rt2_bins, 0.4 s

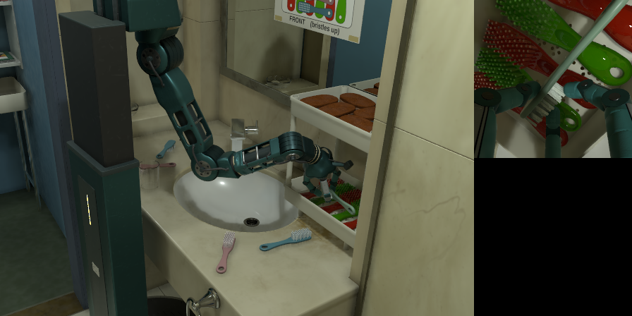R 426 -360 102, 36 -5 -93, -93 10 -36, 30, tips 0 -26 152, 20 12 151, -18 11 150. Base. Camera -636 -1215 855, 57 69 -43, 78 -63 3

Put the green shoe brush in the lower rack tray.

0 144 131 111 126 132 128 233 128 128 128 128 127 129 128 128 129 128 128 128
